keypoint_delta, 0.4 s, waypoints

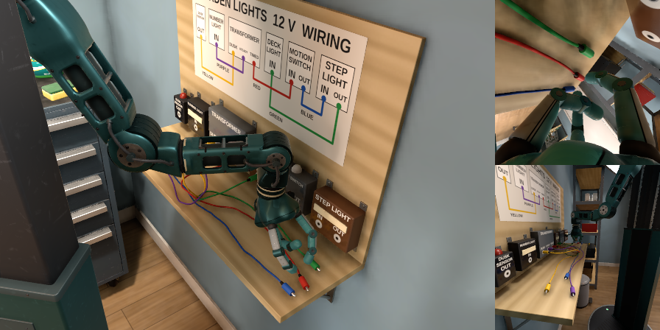R 123 653 618, 39 77 -51, 47 -64 -60, 35, tips 0 29 106, 21 12 152, -21 12 152. Base. Camera 690, 2 56 83, 100 -3 0

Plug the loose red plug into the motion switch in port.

R505517492505498501501504506t500500500i500500500m500500500 B500500500
